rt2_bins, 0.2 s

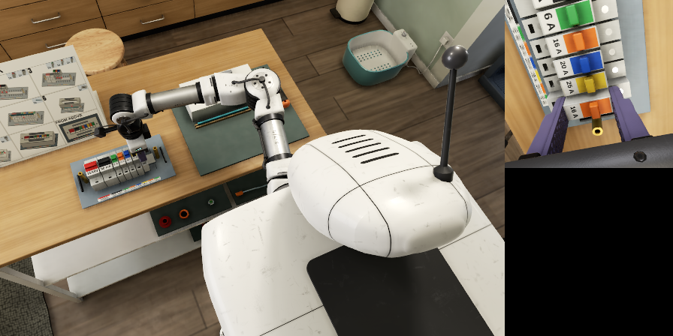R 694 254 80, 0 0 -100, 100 1 0, 44. Base. Camera 74 230 1118, 38 -24 -89, -40 -91 8

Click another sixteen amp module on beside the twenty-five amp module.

0 128 128 123 128 128 128 174 128 128 128
